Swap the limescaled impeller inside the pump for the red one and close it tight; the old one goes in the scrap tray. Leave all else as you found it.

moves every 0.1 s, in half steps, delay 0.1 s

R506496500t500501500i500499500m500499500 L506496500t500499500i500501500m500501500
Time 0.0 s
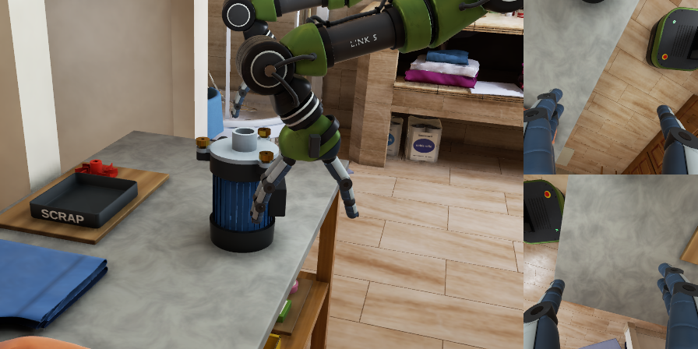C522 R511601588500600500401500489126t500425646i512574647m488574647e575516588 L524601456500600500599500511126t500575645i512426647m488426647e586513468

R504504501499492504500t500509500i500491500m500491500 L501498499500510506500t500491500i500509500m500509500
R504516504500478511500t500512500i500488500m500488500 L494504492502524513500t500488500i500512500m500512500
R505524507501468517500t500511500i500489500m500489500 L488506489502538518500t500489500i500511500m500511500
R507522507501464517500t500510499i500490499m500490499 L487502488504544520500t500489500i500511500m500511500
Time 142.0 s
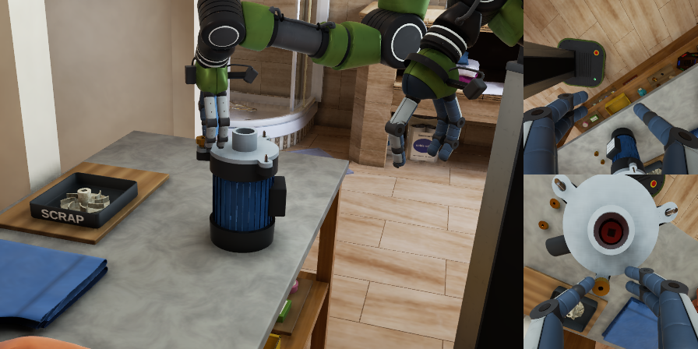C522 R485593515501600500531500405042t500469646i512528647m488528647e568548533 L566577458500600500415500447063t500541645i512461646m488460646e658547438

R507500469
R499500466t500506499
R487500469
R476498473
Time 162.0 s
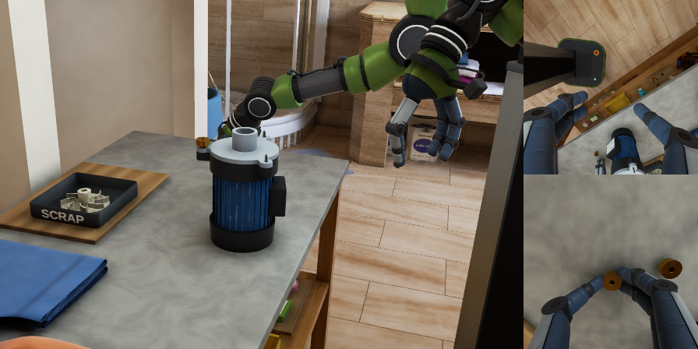C522 R493644574500600499582500443018t500482646i512517647m488517647e582549540 L566577458500600500415500447063t500541645i512461646m488460646e658547438

R501466499t500508497i500495498m500493497
R503430494500498500500t500513495i500493496m500491496
R505390483500494500500t500510496i500494497m500493497
R510364468500490500500t500509497i500493498m500493498
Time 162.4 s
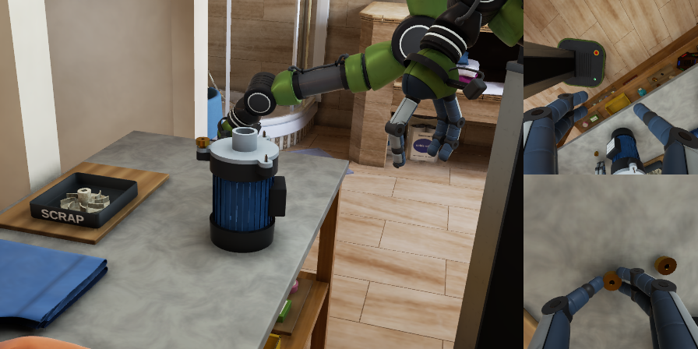C522 R493637574500600499583500444015t500484645i512516646m488516647e586549539 L566577458500600500415500447063t500541645i512461646m488460646e658547438

R514346456500486500500t500509497i500492498m500491497
R515340448500484500500t500511496i500491497m500490497
R515338446499484499500i500490496m500489496
R515340443499482499500
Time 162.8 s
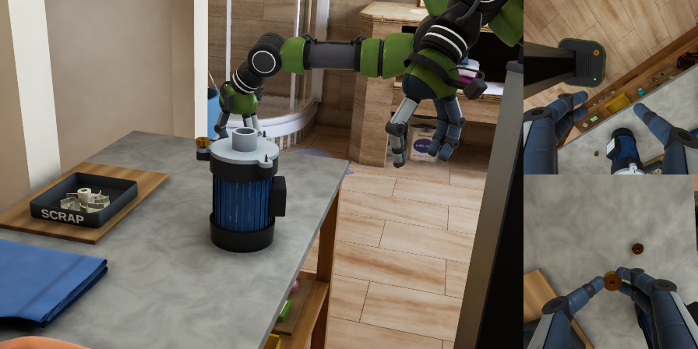C522 R495612567499600500587501450015t500484645i512516646m488516647e595548537 L566577458500600500415500447063t500541645i512461646m488460646e658547438

R517348429499476499500t500512495
R520362410499470499500t500512496
R528392384499460499500
R534422363499452499500
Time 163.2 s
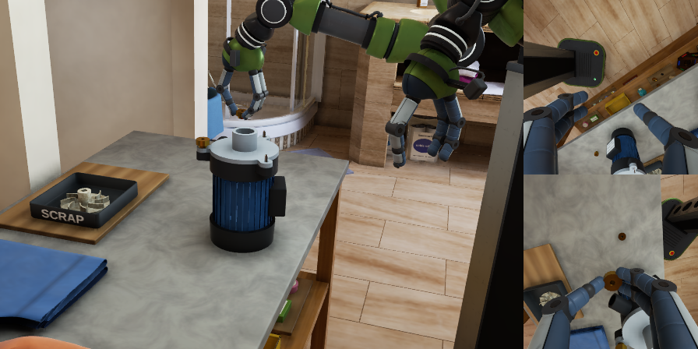C522 R498587554499600500593501463015t500484645i512516646m488516647e599548539 L566577458500600500415500447063t500541645i512461646m488460646e658547438

R539456345499446499500
R540480338499442499500
R538494334499440499500
R540500336499440499500
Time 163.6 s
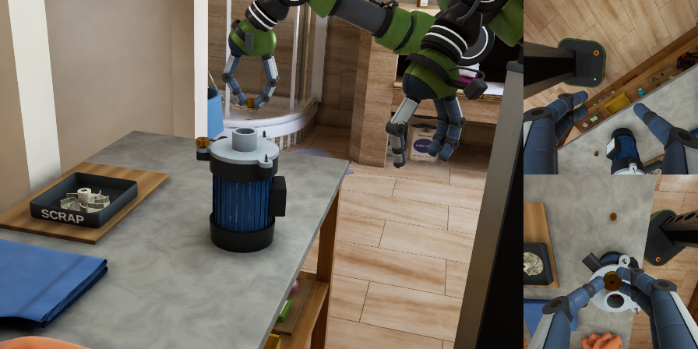C522 R503580529500600501600500493015t500484645i512516646m488516647e602547545 L566577458500600500415500447063t500541645i512461646m488460646e658547438

R536500348497444497500
R533502370496452499500
R522500414496468499500
R512500454
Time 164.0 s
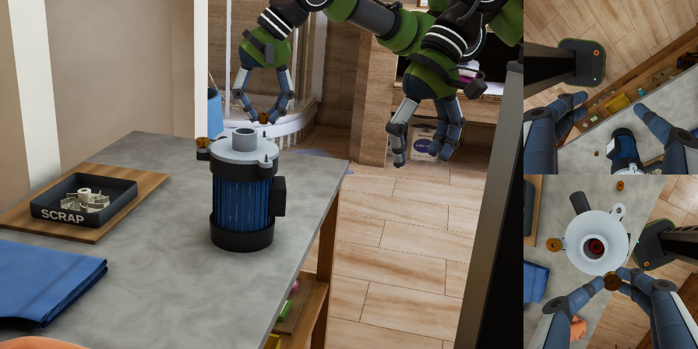C522 R509580505500600500597500523015t500484645i512516646m488516647e598548549 L566577458500600500415500447063t500541645i512461646m488460646e658547438

hold
Rt500508497i500493498m500493497
hold
hold
